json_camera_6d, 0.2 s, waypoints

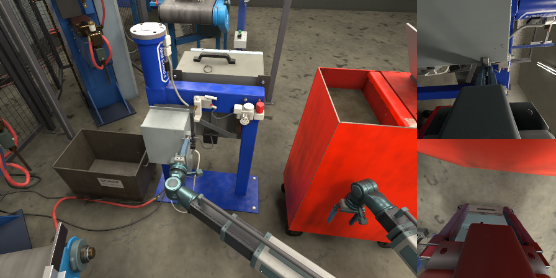R 566 352 1057, 1 72 69, 99 9 -10, 80. L -95 17 1068, 13 -69 71, -3 -72 -69, 4. Camera 1439, -1 -72 -69
{"right": {"position": [0.566, 0.352, 1.057], "rotation": [0.139, -0.683, 0.717, 0.990, 0.091, -0.105], "gripper": 0.080}, "left": {"position": [-0.095, 0.017, 1.068], "rotation": [-0.991, -0.073, 0.114, -0.027, -0.722, -0.692], "gripper": 0.004}}

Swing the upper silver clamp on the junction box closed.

{"right": {"position": [0.566, 0.352, 1.057], "rotation": [0.139, -0.684, 0.716, 0.990, 0.091, -0.104], "gripper": 0.080}, "left": {"position": [-0.096, 0.017, 1.068], "rotation": [-0.990, -0.063, 0.124, -0.040, -0.722, -0.690], "gripper": 0.022}}
